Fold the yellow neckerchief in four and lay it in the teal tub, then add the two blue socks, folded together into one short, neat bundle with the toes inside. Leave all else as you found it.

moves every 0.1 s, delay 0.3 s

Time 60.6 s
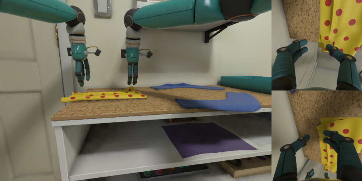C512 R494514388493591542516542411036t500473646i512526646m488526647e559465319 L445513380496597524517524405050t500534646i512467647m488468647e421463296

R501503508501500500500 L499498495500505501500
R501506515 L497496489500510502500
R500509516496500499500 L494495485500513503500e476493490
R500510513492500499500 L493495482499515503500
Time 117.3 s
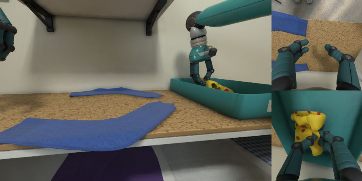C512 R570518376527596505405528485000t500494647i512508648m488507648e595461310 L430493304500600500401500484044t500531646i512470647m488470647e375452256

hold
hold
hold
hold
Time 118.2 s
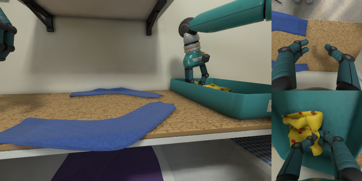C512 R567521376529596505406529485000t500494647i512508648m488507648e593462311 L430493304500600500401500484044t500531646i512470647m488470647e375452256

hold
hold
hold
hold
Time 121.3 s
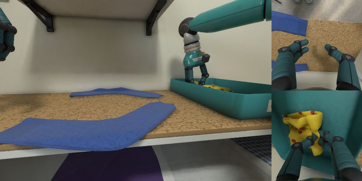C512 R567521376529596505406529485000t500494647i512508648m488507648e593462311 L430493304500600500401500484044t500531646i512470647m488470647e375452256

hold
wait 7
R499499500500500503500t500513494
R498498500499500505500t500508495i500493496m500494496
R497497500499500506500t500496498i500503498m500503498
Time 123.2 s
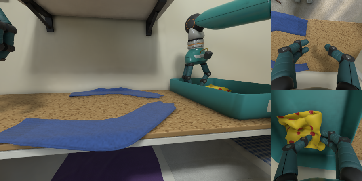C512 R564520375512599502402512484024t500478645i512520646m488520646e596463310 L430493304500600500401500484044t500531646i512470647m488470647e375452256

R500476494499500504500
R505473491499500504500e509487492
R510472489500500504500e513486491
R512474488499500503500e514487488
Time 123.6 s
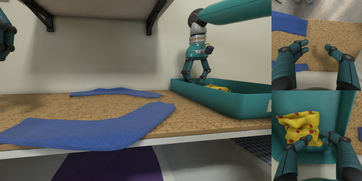C512 R563513374506600501401506484024t500479645i512520646m488520646e598460309 L430493304500600500401500484044t500531646i512470647m488470647e375452256

R510480490499500502500e510493492
R506488495e505496496
hold
R500500500
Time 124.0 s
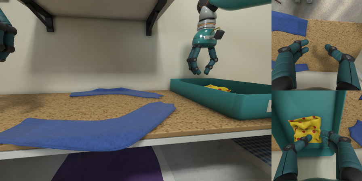C512 R567502370501600500401501484024t500479645i512520646m488520646e603455305 L430493304500600500401500484044t500531646i512470647m488470647e375452256

hold
hold
hold
hold
hold
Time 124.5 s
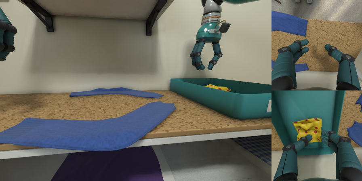C512 R567500369500600500401500484024t500479645i512520646m488520646e604455304 L430493304500600500401500484044t500531646i512470647m488470647e375452256

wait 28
R508508500
R516517500
R521523500
R521524500
R516524499
R510522499
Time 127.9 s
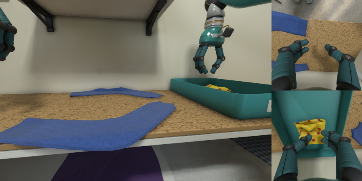C512 R573506369500600500401500484024t500479645i512520646m488520646e607457303 L430493304500600500401500484044t500531646i512470647m488470647e375452256

R506520499
R503519498
R501517498
R501513498
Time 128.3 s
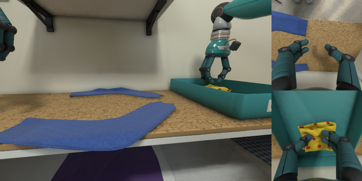C512 R578516369500600500401500484024t500479645i512520646m488520646e610461301 L430493304500600500401500484044t500531646i512470647m488470647e375452256

R500508499
R500501500
R499492500
R499484499e500490499 Le500500500
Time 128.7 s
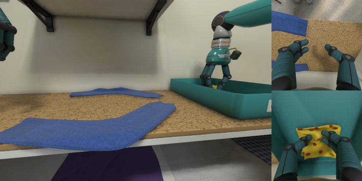C512 R579522368500600500401500484024t500479645i512520646m488520646e611463300 L430493304500600500401500484044t500531646i512470647m488470647e375452256

R497475497
R494469494
R489465491
R486463489
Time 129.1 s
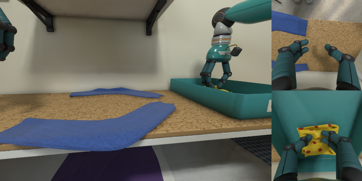C512 R578515367500600500401500484024t500479645i512520646m488520646e611459300 L430493304500600500401500484044t500531646i512470647m488470647e375452256

R486466489
R489474491
R494485495
hold
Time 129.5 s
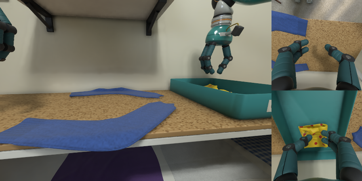C512 R573500363500600500401500484024t500479645i512520646m488520646e611455299 L430493304500600500401500484044t500531646i512470647m488470647e375452256

hold
hold
hold
hold
hold
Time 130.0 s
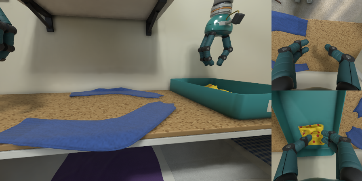C512 R571496362500600500401500484024t500479645i512520646m488520646e610453299 L430493304500600500401500484044t500531646i512470647m488470647e375452256

R491501492501496500500t500495500i500505500m500504500 L502502503501504500500t500499500i500501500
R482502482503491500500t500491500i500509500m500509500 L505503507501509500500m500501500
R476503474504487500500 L507505509502513500500
R472504469505485500500e510497490 L509506511502516501500
R468504469505484500500e507495492 L509506512503517501500
R467504471505484500500 L509506512503517501500
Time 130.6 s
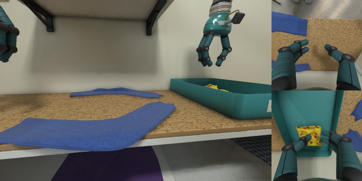C512 R566497357500600503403501475035t500473646i512525646m488525646e613453297 L431494306500600501400500493043t500530646i512471647m488470647e376453259

R466506478504483500500 L509507512503517501500
R464508486503483499500 L509506513502517501500
R462509495503483499500 L509506513502517501500
R461508500504484499500 L509506513503517502500
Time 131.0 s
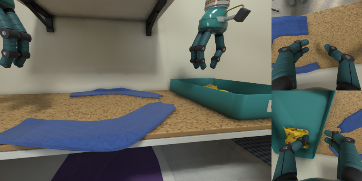C512 R553499344499599511412504453042t500470645i512529646m488529646e614453296 L435497311499600505402498518042t500530646i512471647m488471647e378455264

R461509501504484498500 L509506512503517502500
R460509502504483498500e474503519 L509507512502517502500
R461509503503483498500e472502518 L509507512502517502500
R462509503503484498500 L509506512503517502500
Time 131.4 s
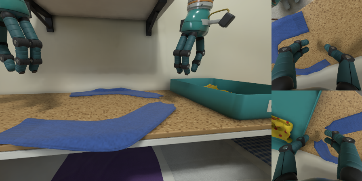C512 R537503341498599516426509433042t500470645i512529646m488529646e605455304 L439499317498600509409495542042t500530646i512471647m488471647e381458268

R468508502503487498500 L509506512503517502500
R475506501503490498500 L509506512502517503500
R486504500502494499500 L510506512502517503500e508502509
R495501500 L509506512503517503500e507499507
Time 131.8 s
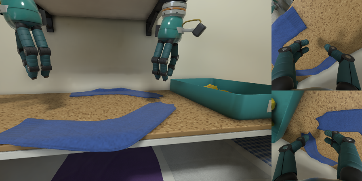C512 R520507342497598519445514418042t500470645i512529646m488529646e593457311 L443502322498599513423490563042t500530646i512471647m488471647e385460273

L509506512503517503500e507502507
L509506513502516503500
L509507512502516503500
L509507511502516503500
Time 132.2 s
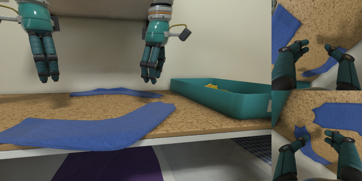C512 R515508342497598521451517415042t500470645i512529646m488529646e590457312 L447504328497599517443485580042t500530646i512471647m488471647e388460276

L508505510502514503500
L506504508502511502500
L503502505501506501500
hold
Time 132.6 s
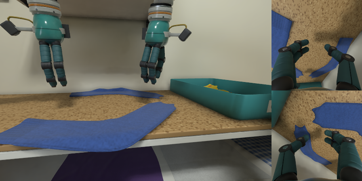C512 R515508342497598521451517415042t500470645i512529646m488529646e590457312 L450507333497598520464480591042t500530646i512471647m488471647e391463280

hold
hold
R500506505499500500500t500502500i500499500m500499500 L498505509505500501500t500498500i500502500m500502500
R500513509498501499500t500507498i500496499m500496499 L496511520510500502500t500493498i500505499m500505499
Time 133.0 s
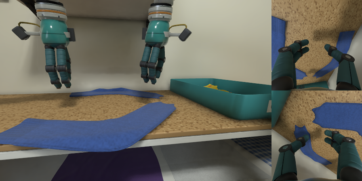C512 R515508342497598521451517415042t500470645i512529646m488529646e590457312 L452508335497598521471479593042t500530646i512471647m488471647e392463280

R499519513t500502500i500499500m500499500 L493517530511500502500t500497500i500502500m500502500
R498520515501501499500t500507498i500495499m500495499 L492519536508500501500t500501500
R499520518501502499500t500498501i500500501m500500501 L492519539504500501500t500503501
R498518522499502499500 L492516540500500500500
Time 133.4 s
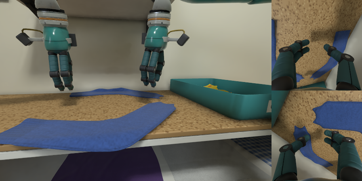C512 R515513346498598520450516415036t500474645i512527646m488527646e588460313 L450512343495595532472468590035t500526645i512474646m488474646e392466281

R497514527494501499500i500502501 L493513539494500499500
R496511529490500498500 L494510536490500499500
R496507524491500498500t500499500 L496506526488500498500
R497504516494500499500 L497503517487499498500
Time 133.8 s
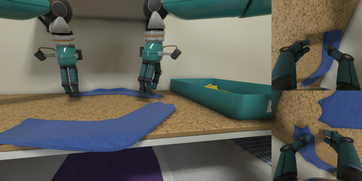C512 R514520355500599517449514415037t500473645i512527647m488527647e583464315 L446519360495595531472469591038t500528646i512473647m488473647e399470286

R498502511496500500500 L498501513487500498500
R499502510497500500500e489498502 L499502511488500498500
R499506507 L500506506492500499500
R500509502 L500509502
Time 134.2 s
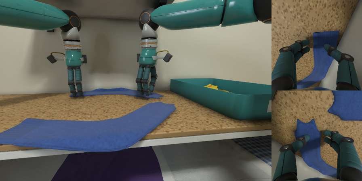C512 R512523363502600505449506414038t500472645i512527647m488527647e573466318 L445521368498599512471488595038t500528646i512473647m488473647e414470294

R500509500 L499509500
R500507500 L499507500
L500504501
hold
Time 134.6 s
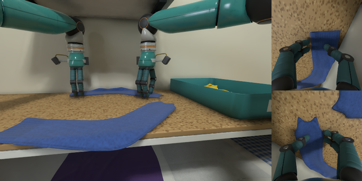C512 R512525364502600504449505414038t500472645i512527647m488527647e572467318 L445524370499600504471496596038t500528646i512473647m488473647e421471296

R500502500
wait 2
R500503500
R500505500
Ri500502500
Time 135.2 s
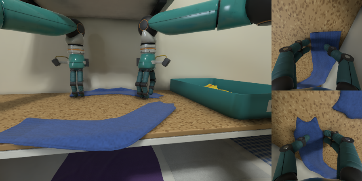C512 R512526364502600504449505414037t500472645i512526646m488526646e572467318 L445524370499600504471495596039t500528646i512473647m488473646e421471297

Rm500501500
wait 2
R501503502t500508500i500493501m500492501 L499502502t500491500i500508500m500508500
R502502504500500500500t500502500i500500501m500500501 L499501504t500498500i500501500m500501500
R503502505t500505499i500497500m500496500 L499501505t500494498i500505499m500504499
R504502505t500508497i500493498m500492498 L499501505t500491497i500508498m500507498
R504502504t500509498i500491498 L498501505i500509498
R503502504t500507498 L499500504
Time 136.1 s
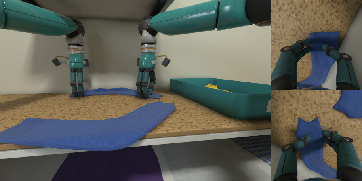C512 R512526365501600504449504414033t500476645i512525647m488526647e572467318 L444524371499600504471496596032t500524645i512475647m488476646e422471297

Rt500504499i500495499m500495499 L500500502t500496499i500504499m500504499
Rt500504499i500496499m500495499 L500500501t500497500i500503500m500504500
Rt500503500i500497500 Lt500497500i500503500
Rt500503500 Li500503500m500503500
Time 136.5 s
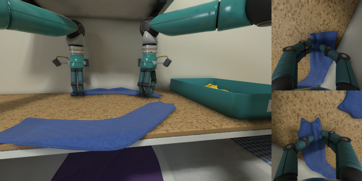C512 R513526367502600504449504414016t500484643i512517645m488518645e572467318 L444524372499600504471495596015t500515643i512484645m488483645e424471297

Rt500502500i500498500m500497500 Lt500497500i500503500m500503500
Rt500503500i500497500 Li500503500m500503500
Rm500497500 Lt500497500m500503500
Lt500499500m500502500
Rm500499500 Lt500501501i500500501
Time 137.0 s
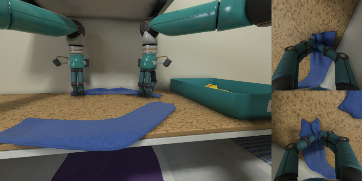C512 R513527367502600504449505414007t500489643i512513645m488513645e572467318 L444524372499600505471495596007t500511643i512488645m488487645e424471297

Rt500499501i500500501m500500501 Lm500500501
Rt500498501i500501501m500501501 Lt500502501i500499501m500499501
Rt500497502m500502501 Lt500502501
Rm500501501
Ri500502501
Ri500501501
R500500500t500501500i500499500m500498500 L500500500t500498500i500501500m500501500
R500499500t500505499i500496499m500496499 L500499500t500495499i500504499m500504499
Rt500506498i500494498m500494498 L500498501t500493497i500505498m500505498
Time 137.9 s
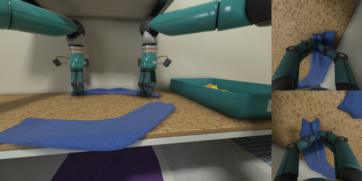C512 R513526367502600504449505414008t500488644i512513646m488513646e572467318 L444524372499600505471495596009t500513645i512488646m488487646e424471297

R500499500t500506498 Li500505498m500505498
Ri500496499m500496499 Lt500495498i500504499m500504499
Rt500504499
Ri500497499m500497499
Rm500496499 Lm500503499
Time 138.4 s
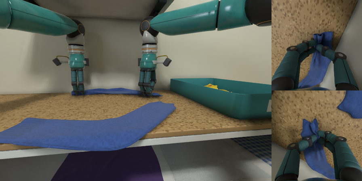C512 R513526367502600504449505414000t500492643i512509645m488509645e572467318 L444524372499600505471495596000t500507643i512492645m488492645e425470298

Rt500504498i500496499 Li500503499
R500499499501500500500 L500498498502500500500
R501495496503500501500t500505498 L501495495507500501500e472496492
R502491492506499501500 L501493490512500502500
R503490489510498501500 L502491484515500502500
R503490487512496501500m500496498 L504490480516500502500
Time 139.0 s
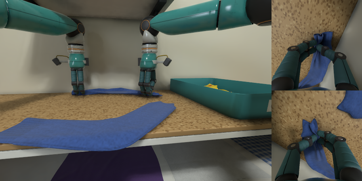C512 R513525366501600506449506414000t500492644i512508645m488508646e573467318 L444523372498600509471490595000t500507643i512492645m488492645e419470296

R504489484512493501500 L507489474517500502500
R505487481511490500500 L509489468517500502500
R506487480506489499500i500496499m500496499 L509487465511500501500
R506487481501488498500 L509487465502500499500
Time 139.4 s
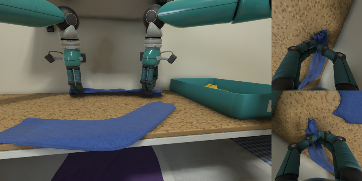C512 R515520361498597522454519413000t500492644i512508645m488508645e584464315 L446519364494594533471467590000t500507643i512492645m488492645e401468287

R506486482500488498500e512489494 L509486466496500499500
R506485481500488498500e512487493 L510485466492500499500e496488496
R506482479500489497500t500505498 L510482465489500498500e498485497
R505479479499489497500 L509479465488500498500
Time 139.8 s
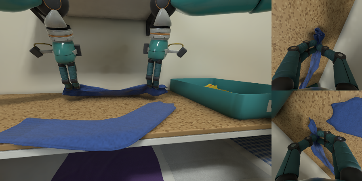C512 R517514353496596528470525408000t500492644i512508646m488508646e591460312 L449513349493591540471460587000t500507643i512492645m488492645e393466281

R506479479497489496500 L508479464490499498500
R506478479496489496500i500496498m500496498 L509477464493499499500
R506477478496489497500 L509476464495500499500
R506478478496489497500t500505498 L509476464495500499500
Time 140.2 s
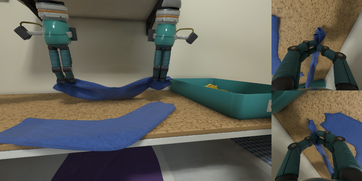C512 R520506344496597526487525404000t500493644i512508646m488508646e595455309 L453505333496596527469473591000t500507643i512492645m488492645e392460280

R506479478496489497500 L509479463494500499500
R506481478495488497500i500496499 L510481463494500499500
R506482478493488497500 L510482464493499499500e501487498
R506484478492488497500 L509484464492499499500e502486498
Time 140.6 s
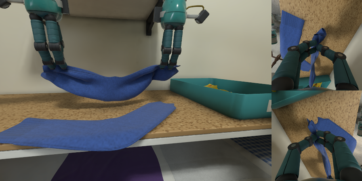C512 R523497334497598520505520402000t500493644i512507645m488507645e598450307 L457495317497598520469480593000t500507643i512492645m488492645e391455278

R506486479493489497500 L509486464492500499500
R505488479493489498500 L509488464492500499500t500497499
R505492480494489498500m500496499 L508491466493500499500
R505496481495490499500 L508495468495500499500
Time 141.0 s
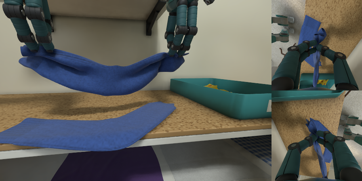C512 R526490324498600510522510403000t500493644i512507646m488507645e599447305 L461488301499599511468490594000t500507643i512492645m488492645e392449277

R505499482497490499500t500505498e506496495 L508498470496500500500
R505500483497491499500 L507499471497500500500t500497499
R504500486498492499500 L506500475497499499500
R503500489498494500500 L505500481
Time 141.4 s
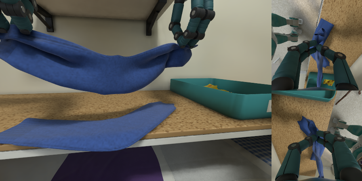C512 R528488316499600503538503407000t500493644i512507646m488507646e601446304 L465486287499600503468497595000t500507643i512492645m488492645e393447277

R502500494t500506498 L503500490i500503499
R501500498499499500500 L501500496
Rm500495498 L500500500499500500500
Ri500495498
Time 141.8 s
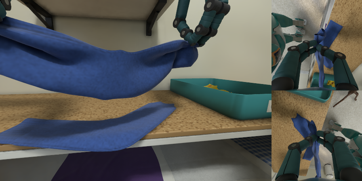C512 R530487311500600500545500411000t500493644i512507646m488507646e603446303 L467486279500600501467499594000t500507643i512492645m488492645e394445278

hold
hold
hold
hold
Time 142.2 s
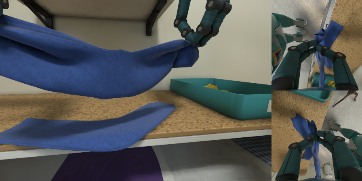C512 R530487311500600499546500411000t500493644i512507646m488508646e602446303 L467486279500600500467500594000t500507643i512492645m488492645e394445278

R500505499497500498500 L500505499497500498500e496502497
R500510498493500496500 L501510498493500496500
R501514498490500495500 L501514498490500495500
R501516498488500494500 L501516498488500494500
R501518498488500494500 L501518497487500494500
R501518498488500494500 L501518497488500493500
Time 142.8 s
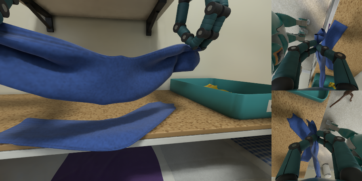C512 R530491310505599491545490412000t500493644i512507646m488508646e600448305 L467489278505599491467510594000t500507643i512492645m488492645e392449277

R501515498489500495500e492506506 L501515497490500494500t500497499
R501512498491500496500e492500504 L501512498492500496500
R501506499 L501507499495500498500
R500502499499500499500 Lm500503500
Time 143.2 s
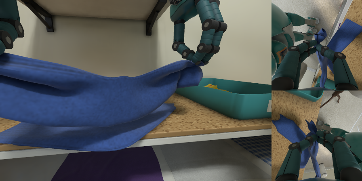C512 R531498309514595473544470415000t500493644i512507646m488507646e596452308 L468496276514596474469529590000t500507643i512492645m488492645e388457276

hold
R500500500 Lt500496499i500504499m500503499
Lm500503499
hold
